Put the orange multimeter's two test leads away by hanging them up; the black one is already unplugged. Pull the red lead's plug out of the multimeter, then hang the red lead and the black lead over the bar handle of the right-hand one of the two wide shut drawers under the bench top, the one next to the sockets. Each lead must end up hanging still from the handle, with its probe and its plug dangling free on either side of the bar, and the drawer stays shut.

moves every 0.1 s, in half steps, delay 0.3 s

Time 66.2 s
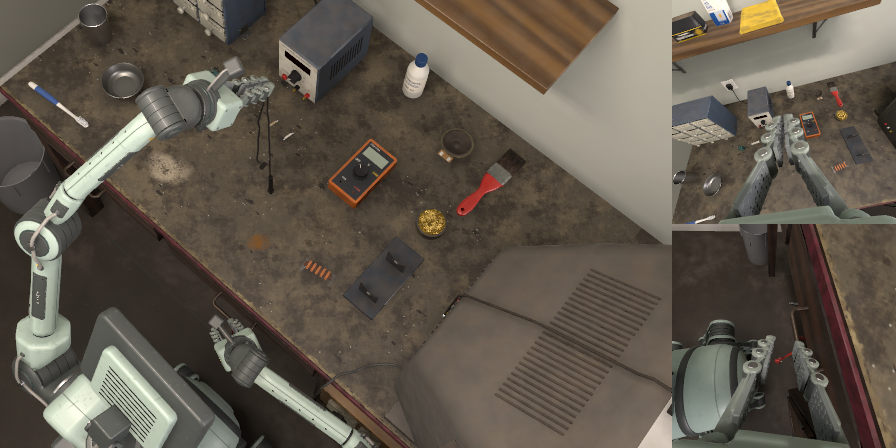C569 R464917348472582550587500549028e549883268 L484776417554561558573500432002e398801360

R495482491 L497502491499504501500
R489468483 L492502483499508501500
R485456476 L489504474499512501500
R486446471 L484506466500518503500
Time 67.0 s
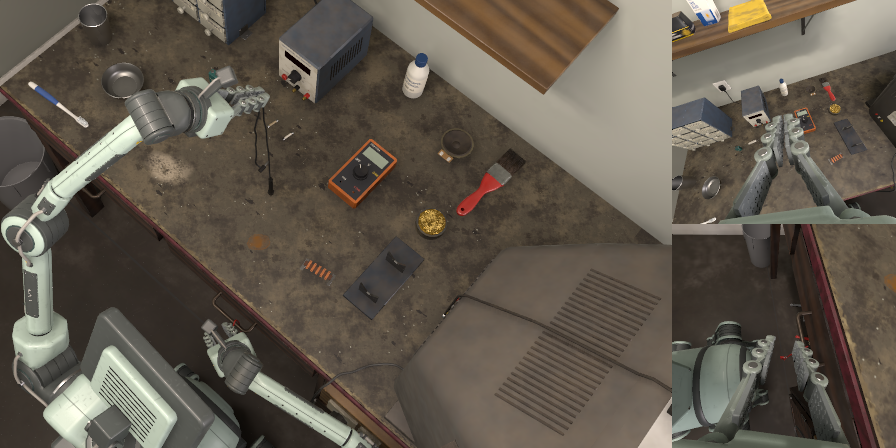C569 R461907343472582550587500549028e549877268 L482777411558562552566501425002e391801362

R570442460508494506500e504500371 L469508427497524503500e446502507
R573442461510494507500 L465510420496522504500
R572444462510494507500 L465510414497522506500e459508509
R563450467508494506500 L464510413498522504500e470514515
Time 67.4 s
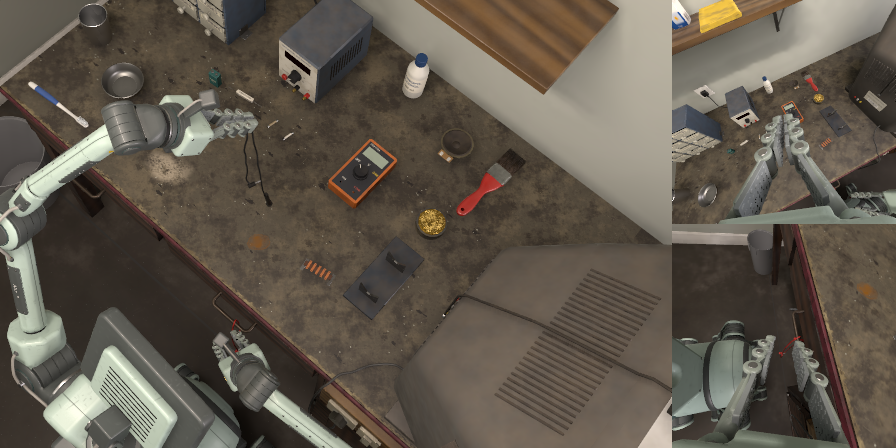C569 R469894335468578553586500552028e551875251 L477779400565564541552501415002e380802365

R553460474506496503500 L462508414497522503500e471512511
R539472482503498503500 L466506419496520504500e473506501
R523484489501498501500 L468506426496516504500e484504504
R510494496 L473504434497510503500e494508508
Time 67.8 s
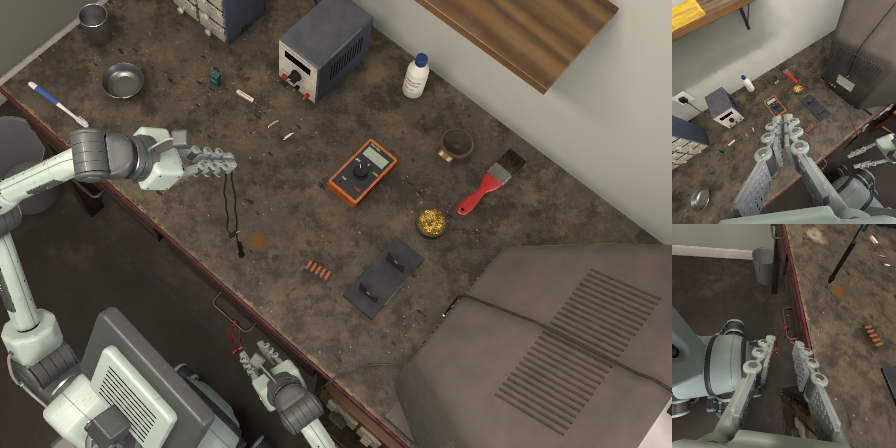C569 R484882326462572557583500556028e548875226 L469781381569566529538501407002e370804368

L476504446499506501500
L480512453499506501500
L481524457498506504500
L485546464498506504500e488520522
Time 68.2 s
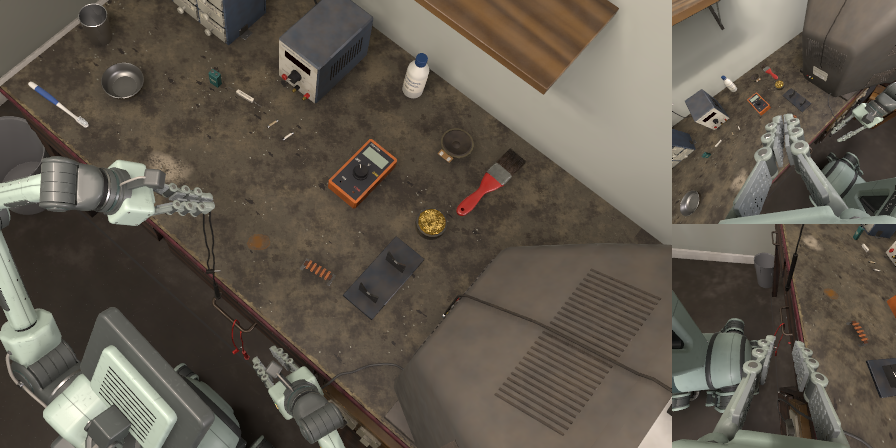C569 R490878323460571558582500557028e547875220 L462782365571567520527500404002e366806369

L491562473498508504500e491532537
L502568496497510506500e491534537
L515562516497510506500
L532546536497508506500
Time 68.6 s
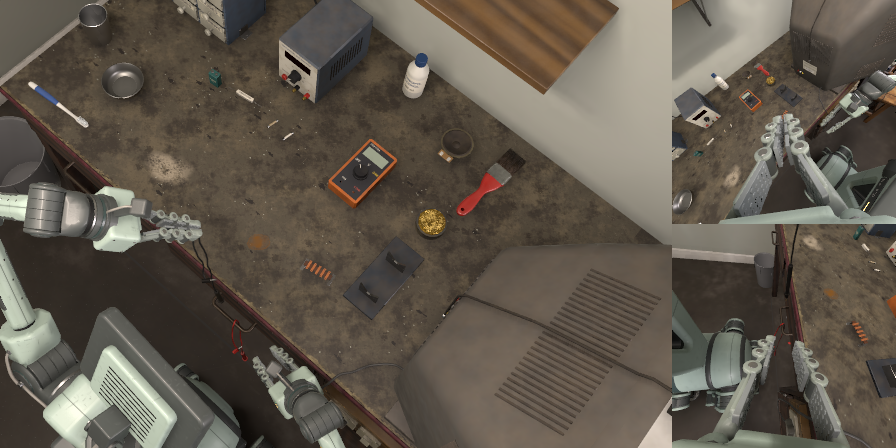C569 R490878323460571558582500557028e547875221 L457787355571569517522500403002e362808371

L544528552498506504500
L551518559
R500500500501500501500 L552516561500502503500
L551514562500502503500
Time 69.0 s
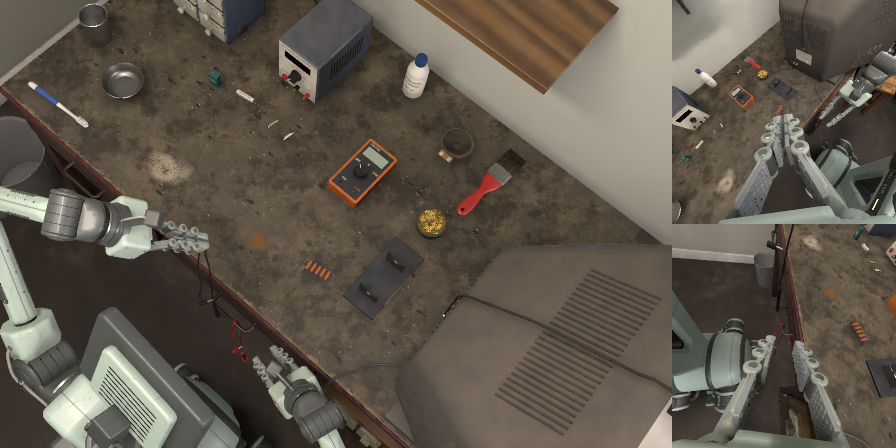C569 R490878323460571558582500557028e547875221 L460800357569571511516500401002e362815378

L551514562500502503500e534504509
L547514558501502501500
L543512550501502501500
L533508537
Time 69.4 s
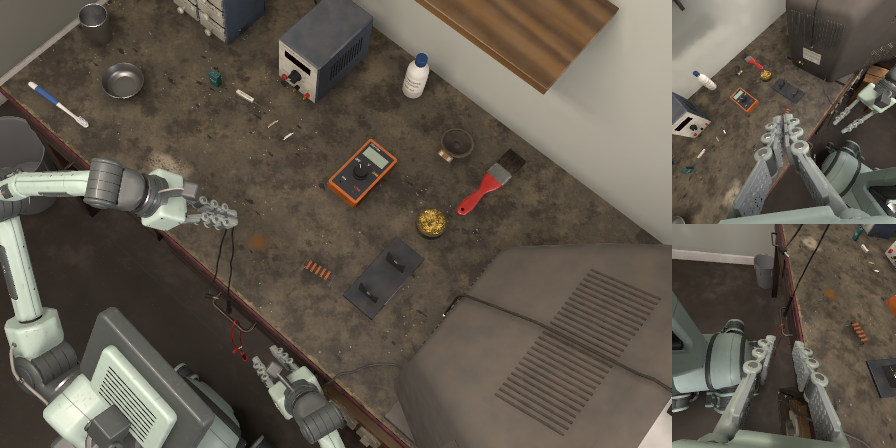C569 R490878323460570559582500557028e547875220 L472804371568573509514500401002e370817382

L521504524
hold
L501500501
L500500500
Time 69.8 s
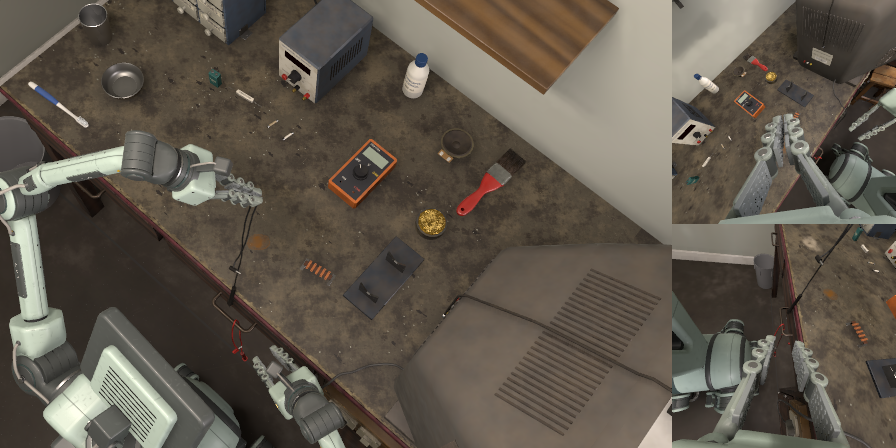C569 R490878323460570559582500557028e546875220 L481807381566574508512500401002e377818384

hold
hold
hold
hold
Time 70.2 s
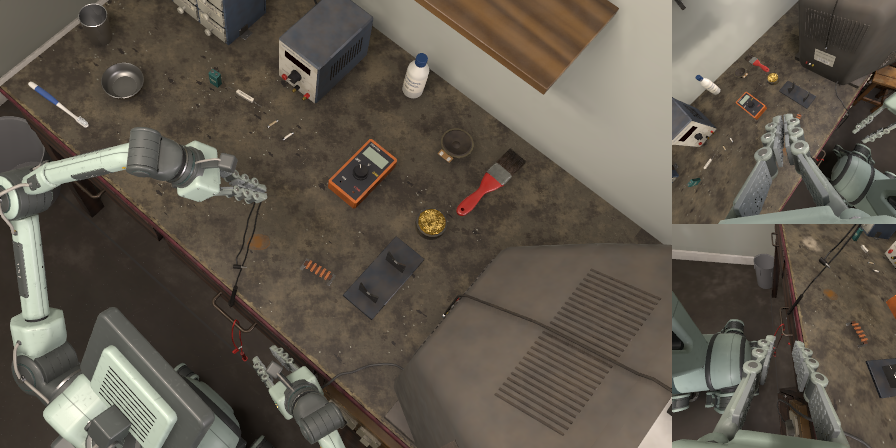C569 R490878323460570559582500557028e546875220 L483807383567574508512500401002e378818384

hold
hold
hold
hold
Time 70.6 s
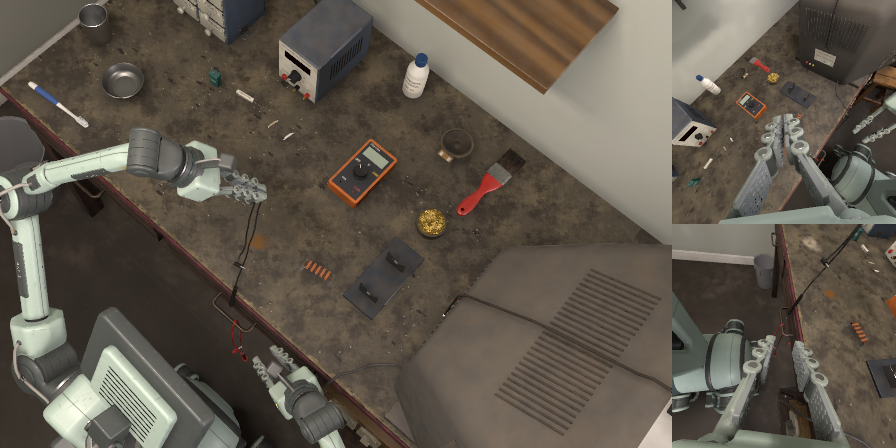C569 R490878323460570559582500557028e547875220 L482807383567574508512500401002e378818384

hold
L497508497
L494520494499502501500
L492528491
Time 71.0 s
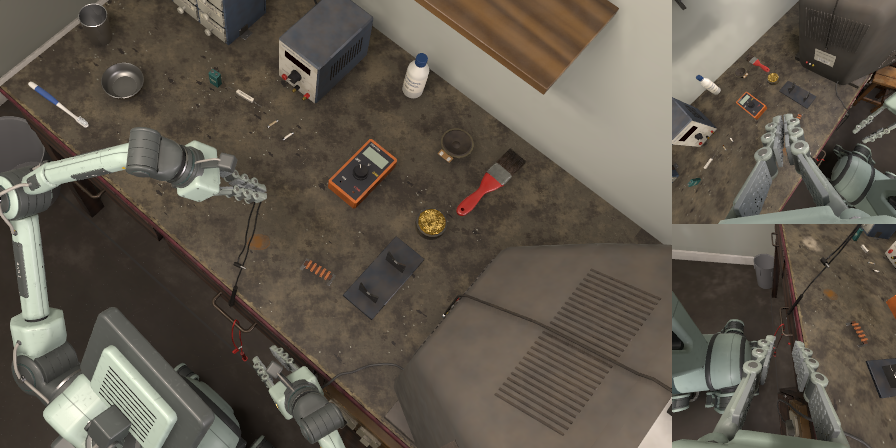C569 R490878323460570559582500557028e547875220 L482807383567574508512500401002e378818384

L492534489500504503500
L492536489
L490536490500502503500
L489536488498502504500
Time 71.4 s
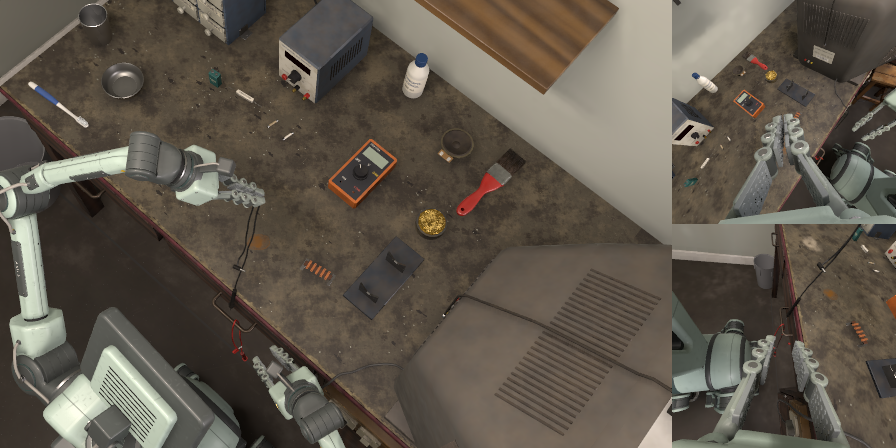C569 R490878323460570559582500557028e546875220 L482810382566574508512500401002e376820385

L490534487498504504500
L489534486
L483530480500504503500e477508502
L470520465500506506500
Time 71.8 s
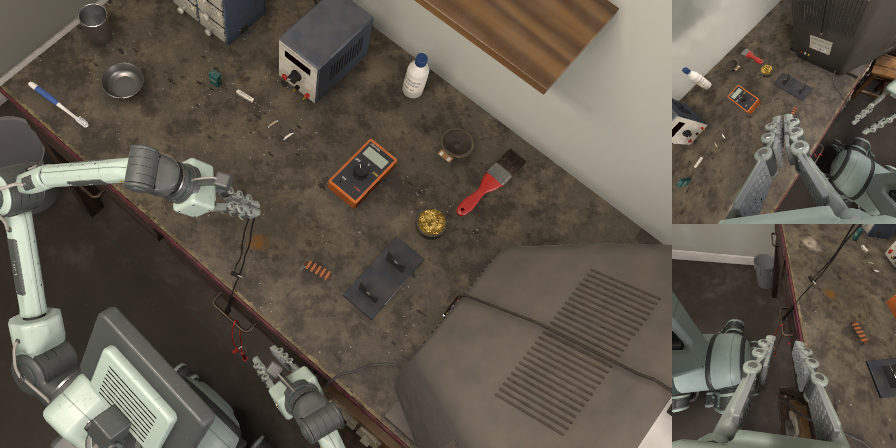C569 R490878323460570559582500557028e546875220 L479819379565576506510500400002e372823388

L457510452500506506500
L449506444500508506500
L445506439500508506500
L443506438498508507500
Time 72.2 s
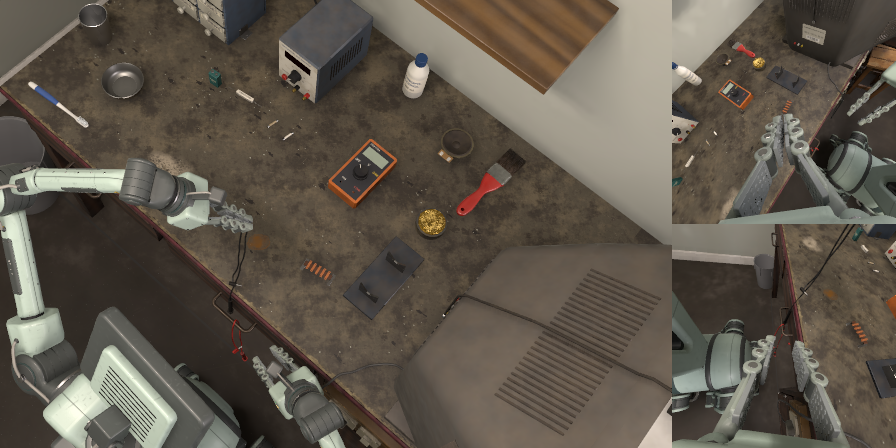C569 R490878323460570559582500557028e546875220 L475825374563577504506500400002e368825388

L443506438498508507500e469498488
L448512439498508507500e468500489
L449520444500510506500
L461542457498510507500
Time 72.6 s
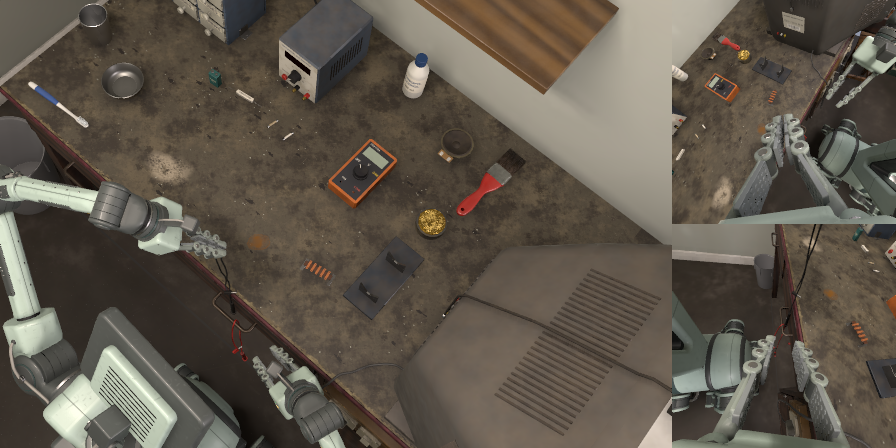C569 R490878323460570559582500557028e546875220 L463827361561580501501501400002e361826387

L475564471498510507500
L489584486500510508500
L497598497500510508500e483536517
L501604501500510506500e483538514
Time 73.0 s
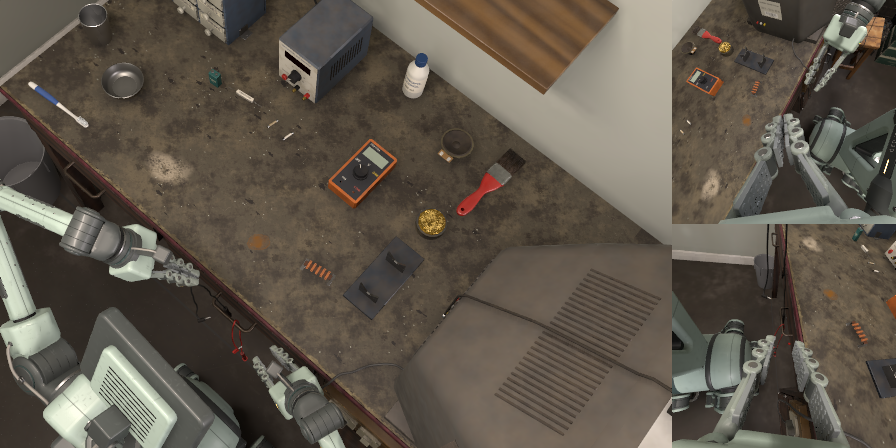C569 R490878323460570559582500557028e546875220 L453830351558582498495501400002e355828386

L500602500500510506500e487538515
L500588500500508506500
L500572500500506506500
L500548500
